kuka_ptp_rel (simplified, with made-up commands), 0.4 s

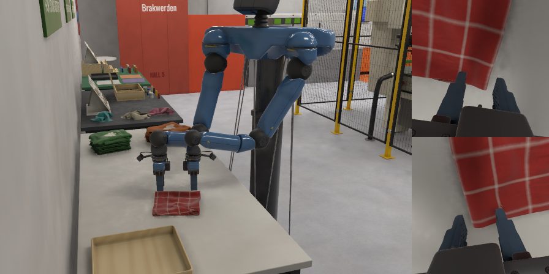R joints 3 18 89 1 -107 -125, 546 -238 52, 1 2 -100, 85 53 2, 42. L joints -41 25 78 -2 -104 -18, 466 -111 51, 2 2 -100, -85 -52 -3, 39. Torso joints 684. Base. Camera 1805 734 800, -82 -48 -31, -50 86 0

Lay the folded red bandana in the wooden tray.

R: PTP_REL {A1 0.56, A2 -1.78, A3 -2.14, A4 0.26, A5 4.72, A6 -0.61}
R: GRIP(38.9)
L: PTP_REL {A1 -0.73, A2 -0.78, A3 -3.48, A4 -0.45, A5 4.52, A6 0.81}
